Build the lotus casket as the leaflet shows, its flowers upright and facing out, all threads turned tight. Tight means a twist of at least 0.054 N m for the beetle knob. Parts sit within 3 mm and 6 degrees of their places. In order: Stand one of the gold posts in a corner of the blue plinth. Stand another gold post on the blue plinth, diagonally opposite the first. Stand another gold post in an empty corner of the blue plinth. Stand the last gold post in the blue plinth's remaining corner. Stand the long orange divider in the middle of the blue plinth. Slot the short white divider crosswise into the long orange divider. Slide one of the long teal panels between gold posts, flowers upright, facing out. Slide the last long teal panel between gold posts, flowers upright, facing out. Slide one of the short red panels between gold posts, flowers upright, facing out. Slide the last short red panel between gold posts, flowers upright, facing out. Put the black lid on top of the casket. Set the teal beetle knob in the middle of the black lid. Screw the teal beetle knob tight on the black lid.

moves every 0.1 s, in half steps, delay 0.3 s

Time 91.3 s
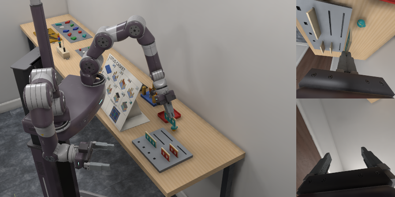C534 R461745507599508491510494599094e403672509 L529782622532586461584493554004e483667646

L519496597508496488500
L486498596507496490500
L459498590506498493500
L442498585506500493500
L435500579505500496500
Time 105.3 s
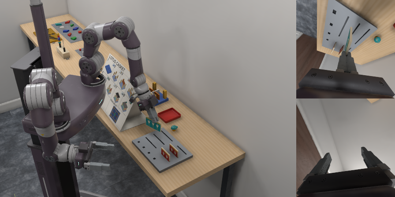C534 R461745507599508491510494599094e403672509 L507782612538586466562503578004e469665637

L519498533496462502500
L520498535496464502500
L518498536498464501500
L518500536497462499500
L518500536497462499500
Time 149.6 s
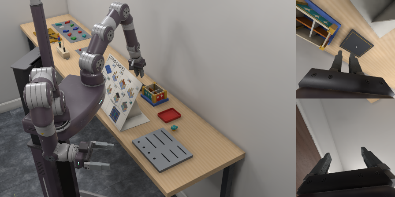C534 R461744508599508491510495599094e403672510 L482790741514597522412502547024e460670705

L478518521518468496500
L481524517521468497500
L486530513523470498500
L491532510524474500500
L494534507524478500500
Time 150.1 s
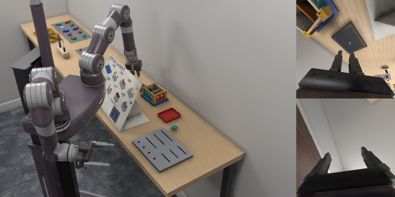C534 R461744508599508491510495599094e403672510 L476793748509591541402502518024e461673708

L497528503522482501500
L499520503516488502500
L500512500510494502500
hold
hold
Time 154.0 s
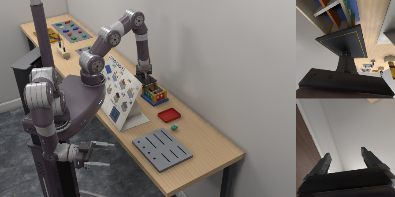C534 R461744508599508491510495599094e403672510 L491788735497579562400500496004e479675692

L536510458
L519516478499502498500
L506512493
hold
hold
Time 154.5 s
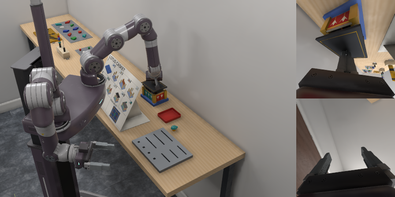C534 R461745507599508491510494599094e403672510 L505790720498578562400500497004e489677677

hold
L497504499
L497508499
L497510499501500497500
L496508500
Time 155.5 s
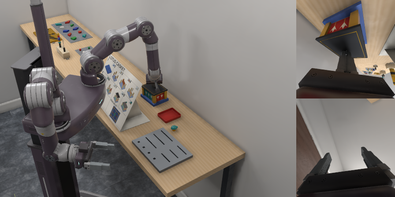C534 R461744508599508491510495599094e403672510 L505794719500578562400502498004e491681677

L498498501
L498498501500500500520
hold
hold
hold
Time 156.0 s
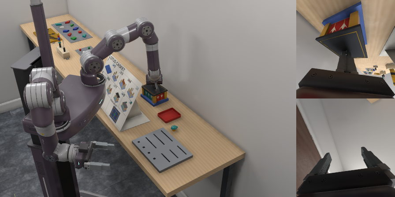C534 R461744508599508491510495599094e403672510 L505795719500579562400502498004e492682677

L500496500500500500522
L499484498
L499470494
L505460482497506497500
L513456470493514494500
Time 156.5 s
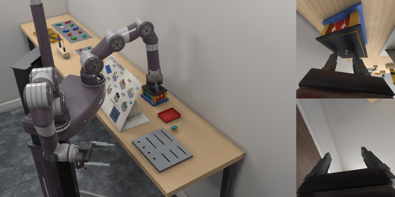C534 R461744508599508491510495599094e403672510 L505794719500579562400501498046e492682677

L524470454489522494500
L535488441484528494500
L541498434481530496500
L542502431479530496500
L541502429479532496500
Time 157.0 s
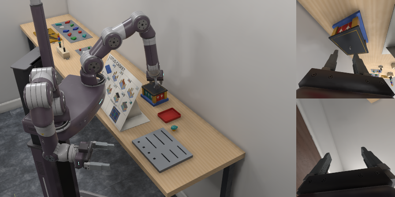C534 R461744508599508491510494599094e403672510 L510785711510582556401506510046e487672673

L541500429481534497500
L537502426480534500500
L536502423480534500500
L531500423481534502500
L528500420483534505500
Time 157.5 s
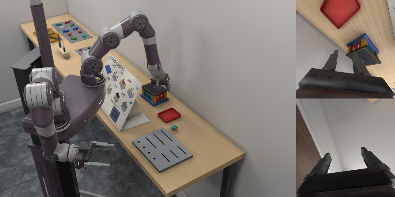C534 R461744508599508491510494599094e403672510 L521786692526590536408512537046e486668666

L523500420485534507500
L519500419485536507500
L513500422488536508500
L512498423491536509500
L509498432492532508500
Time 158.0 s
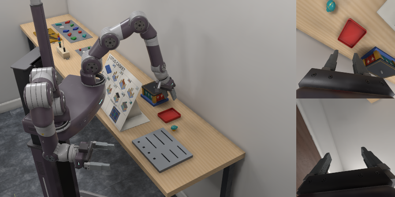C534 R461745508599508491510494599094e403672510 L529786670530595513423516562046e486667660

L507498442495528509500
L505498447497526508500
L504502441500528509500
L505508437501532513500
L504526441503534516500
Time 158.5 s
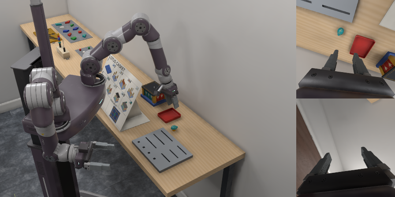C534 R461745507599508491510494599094e403672510 L531787651525597498444516581046e489667653

L502546455505532517500
L498560477505526517500
L495562494507520516500
L494552501506516513500
L495534502504510509500
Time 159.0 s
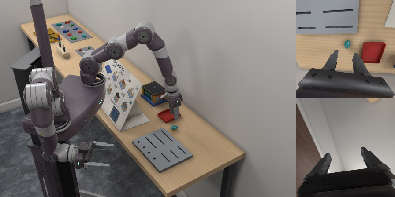C534 R461745507599508491510494599094e403672510 L532795637510599496468507595046e493674644

L496514502
L498502501
hold
hold
L499514503
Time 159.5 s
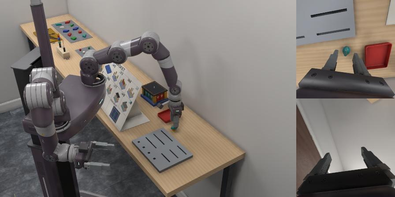C534 R461745507599508491510494599094e403672510 L531805637500600500478500597046e499685641

L498530501500502500500
L498536501
L498532501
L498522501
L496512502
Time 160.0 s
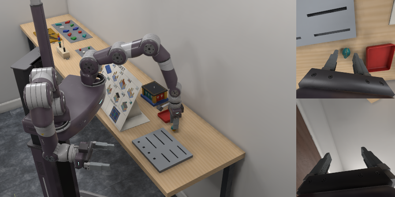C534 R461745507599508491510494599094e403672510 L531809637500600500478500598046e500688641

L496504502
hold
hold
L499498503500500500460
L499498503500500500460
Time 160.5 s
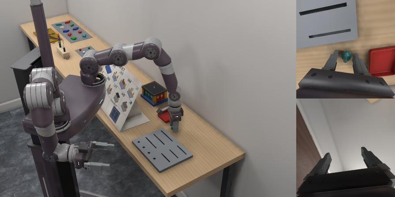C534 R461745507599508491510494599094e403672510 L531814637500600500478500598046e502693640

L498498501500500500460
L498500501499500498490
L498500501499500498490
L498500501500500500490
hold
hold
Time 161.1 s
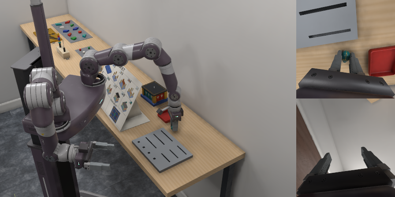C534 R461745507599508491510494599094e403672510 L531814637500600500478500598026e502693641

hold
hold
L501486502
L501470502
L498450501
L496434502
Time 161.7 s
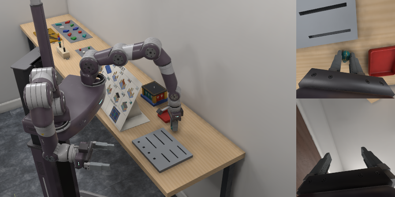C534 R461745507599508491510494599094e403672510 L531814637500600500478500598026e502693640

L497418503
L498414510
L495426533501496502500
L493444562501492502500
L493470587500488500500
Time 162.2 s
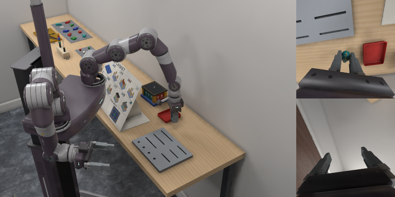C534 R461745507599508491510494599094e403672510 L531797637501600500478500598026e497681641

L489488599500486500500
L486496602500486500500
L483500604503488501500
L479500601503488501500
L476498598502486499500
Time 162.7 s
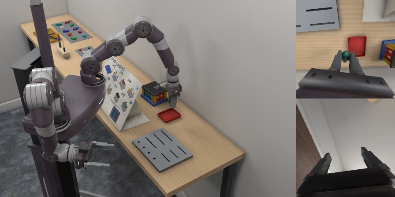C534 R461745508599508491510494599094e403672510 L529787657501600499469501595026e492670653

L470498599502486499500
L465498599502486499500
L459498595500486500500
L456498592501486502500
L451498592503488501500
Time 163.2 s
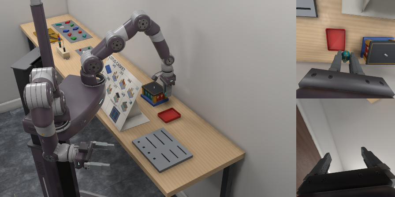C534 R461744508599508491510494599094e403672510 L522787684501600500458500591026e488670670

L449498588503488501500
L454498579503488501500
L461500570502490499500
L471510548500492500500
L484516527
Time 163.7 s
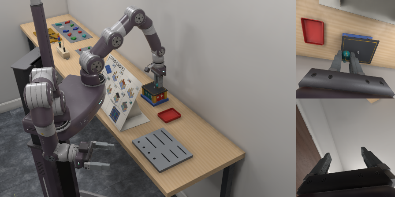C534 R461744508599508491510495599094e403672510 L510787708500600500447500585026e481669686

L494512511
hold
hold
hold
hold
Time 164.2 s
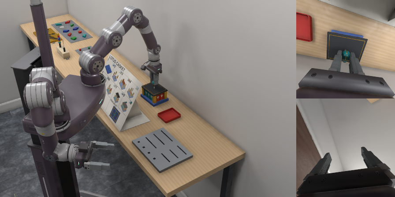C534 R461744508599508491510495599094e403672510 L505789717500600500443500582026e477672694

hold
L497504497
L496512495
L497514497
L499510498
L500510500
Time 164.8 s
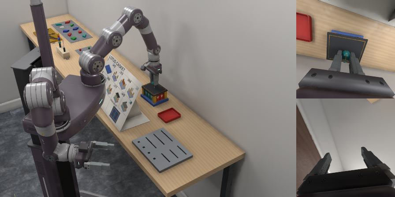C534 R461744508599508491510495599094e403672510 L505790717500600500443500582026e477672694

L498512501
L497508499
hold
hold
L497502499500544500500
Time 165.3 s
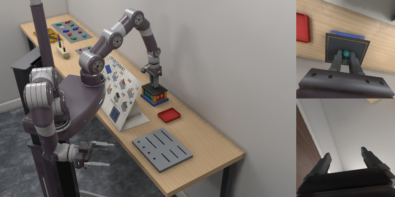C534 R461744508599508491510495599094e403672510 L505794717500600500443500582026e479675695

L496502500500588500500
L496502500500604500500
L497502499500606500500
L498502501500608500500
L497502499501598502528
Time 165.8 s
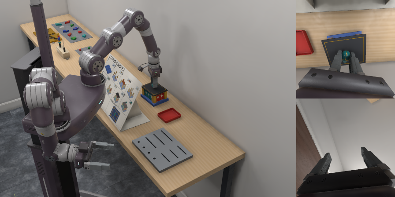C534 R461744508599508491510495599094e403672510 L505794716500600500482500598026e479675695

L497500499500562500500
L497498499500516500500
L498496501500458500500
L498498501500414500500
L498498501500396500500
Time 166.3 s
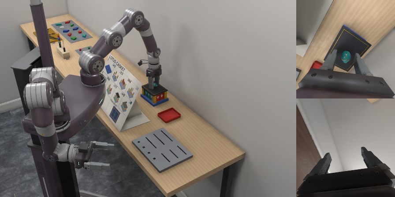C534 R461744508599508491510495599094e403672510 L505794716500600500555500584054e479675695

L497498499500392500500
L497498499500392500500
L499498498500390500500
L500498500500392500500
L498498501502392499500
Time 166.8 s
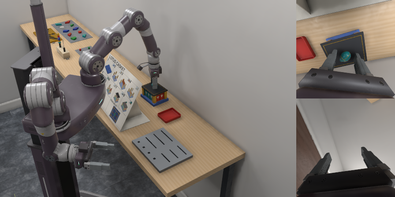C534 R461744508599508491510495599094e403672510 L504794717500600500475500597054e479675695

L498498501502392499500
L499498498500392500500
L499498498500390500500
L497498499500392500500
L498498501500392500500
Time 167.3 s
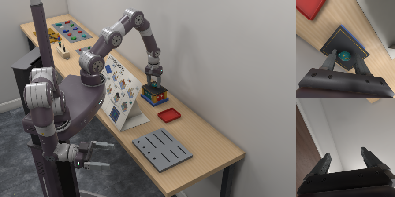C534 R461744508599508491510495599094e403672510 L505794717500600501404500528054e479675695

L498498501500392500500
L497498499502392499500
L497498499502400499500
L500500500499438498500
L500500500499478498500
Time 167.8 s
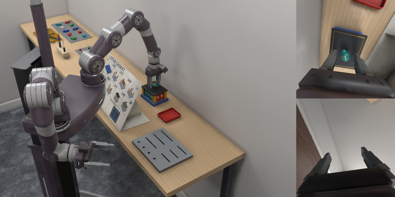C534 R461744508599508491510495599094e403672510 L504793717499600500426500432054e479675695

hold
L497498499500500500460
L498496501500500500460
L498498501500500500460
L499498498500500500473
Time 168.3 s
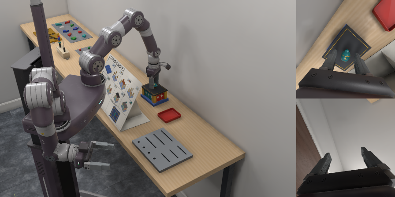C534 R461744508599508491510495599094e403672510 L504794717500600500457500410054e479675695

L499498498500508500500
L498500501502546499500
L498500501502586499500
L498502501500606500500
L498502501500610500500
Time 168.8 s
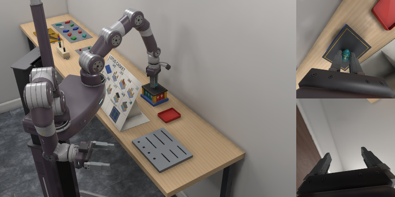C534 R461744508599508491510495599094e403672510 L504794717500600500451500413026e479675695

L497502499500608500500
L497502499500608500500
L497502499500608500500
L497502499500608500500
L497502499500608500500
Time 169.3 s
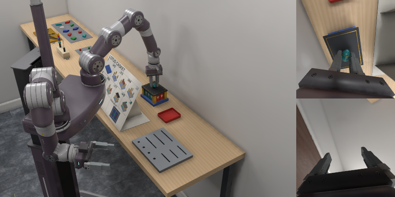C534 R461744508599508491510495599094e403672510 L505794717500600501400500493026e479675695

L497502499500610500500
L496502500500610500500
L496502500498608501500
L496502500498608501500
L497502499500608500500
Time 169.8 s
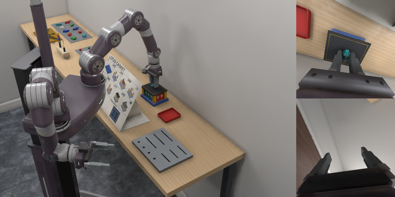C534 R461744508599508491510495599094e403672510 L505794717500600501443500582026e478675694

L497502499500608500500
L497502499500600500528
L498500501500562500500
L498498501500514500500
L497496499500458500500
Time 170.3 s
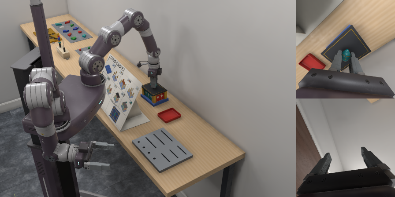C534 R461744508599508491510494599094e403672510 L505794716500600500540500592027e478675695

L497496499500414500500
L497498499500394500500
L497500499500392500500
L500498500500392500500
L500498500500392500500
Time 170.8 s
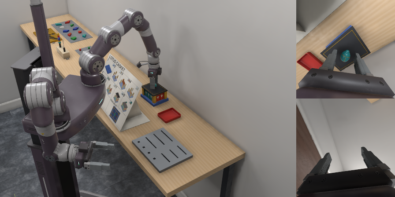C534 R461744508599508491510495599094e403672510 L504794717500600500516500599054e478675694

L498498501500394500500
L498498501500394500500
L497498499500392500500
L499500498500392500500
L499500498500394500500
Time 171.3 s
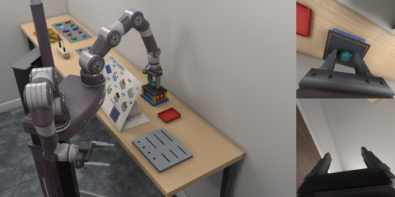C534 R461744508599508491510495599094e403672510 L504794717500600500424500565054e478676694

L497498499502394499500
L498498501502392499500
L498498501500392500500
L498498501499392498500
L499498498502400499500
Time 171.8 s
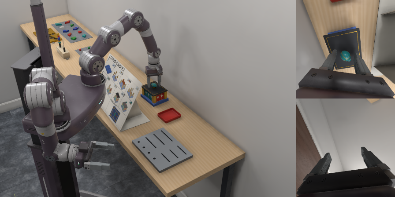C534 R461744508599508491510495599094e403672510 L504794716499600501405500470054e478676694

L499498498500438500500
L499498498500478500500
L498498501
L498498501500500500460
L498498501500500500460
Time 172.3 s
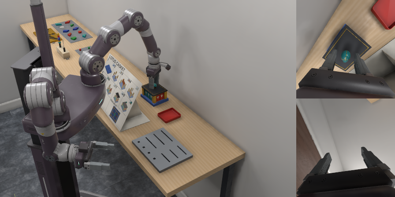C534 R461744508599508491510495599094e403672510 L505794716500600500455500411054e478676694

L497498499500502500460
L497498499500502500473
L497498499500508500500
L500500500500544500500
L500502500500586500500
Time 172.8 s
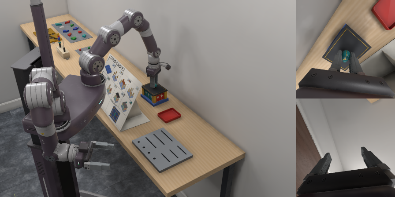C534 R461744508599508491510495599094e403672510 L504794717499600500454500411026e478676694

L497502499500604500500
L497502499500608500500
L497502499500608500500
L497502499498608501500
L497502499498608501500
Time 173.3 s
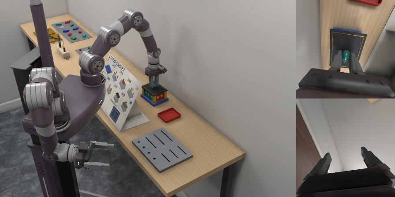C534 R461744508599508491510495599094e403672510 L504794717500600501410500456026e478676694

L497502499500608500500
L497502499500608500500
L497502499498608501500
L497502499498608501500
L497502499500608500500
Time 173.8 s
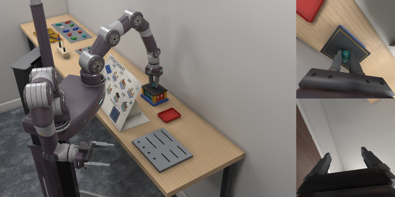C534 R461744508599508491510495599094e403672510 L505794717500600501415500553026e478676694

L497502499500608500500
L497502499500610500500
L497502499500608500500
L496502500500600500500
L496502502501562502500
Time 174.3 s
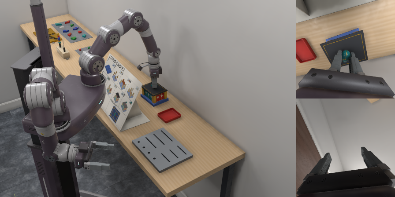C534 R461744508599508491510495599094e403672510 L505794717500600500501500600026e478676694

L498502501501522502500
hold
hold
L498500501500500500528
L498498501500492500500
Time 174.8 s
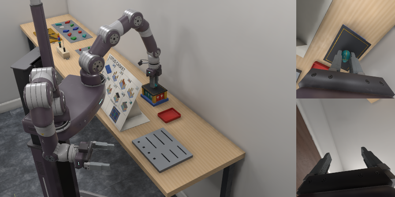C534 R461744508599508491510494599094e403672510 L505794716500600500556500583026e478676694

L498498501500456500500
L497498499500418500500
L497498499500398500500
L498498501500396500500
L498498501500396500500
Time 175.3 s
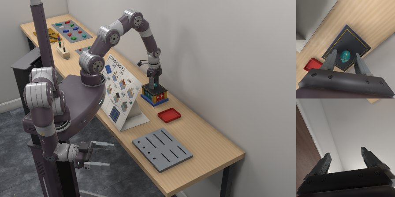C534 R461744508599508491510495599094e403672510 L505794717500600500536500593054e478676694

L497498499500396500500
L499498498500396500500
L499500498502398499500
L498500501502398499500
L498498501500396500500
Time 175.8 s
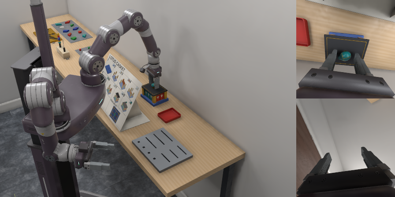C534 R461744508599508491510495599094e403672510 L504794717500600500442500581054e477676694

L498498501499396498500
L497498499500396500500
L499498498500396500500
L499498498500396500500
L497498499502396499500
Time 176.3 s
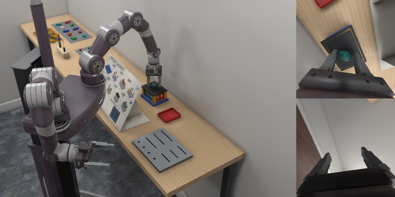C534 R461744508599508491510495599094e403672510 L504794717500600500400500497054e477676694

L498500501502404499500
L500500500500440500500
L499498498500478500500
hold
L498498501499500498460
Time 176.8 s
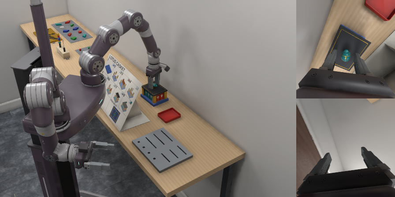C534 R461744508599508491510495599094e403672510 L504794717499600501442500418054e477676694

L498498501499502498460
L498498501500502500463
hold
L499498498500506500500
L497500499500544500500
